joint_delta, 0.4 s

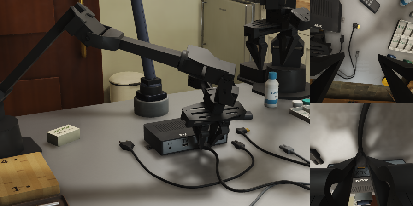R joints 52 45 61 18 87 -124, 315 -40 24, -38 1 -93, -11 -99 4, 19. L joints 51 19 69 -2 95 51, 344 134 201, -1 6 -100, 0 100 6, 66. Camera 1221 -717 514, -81 48 -33, 52 86 -1

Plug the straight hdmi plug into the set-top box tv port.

R486476551503491470490
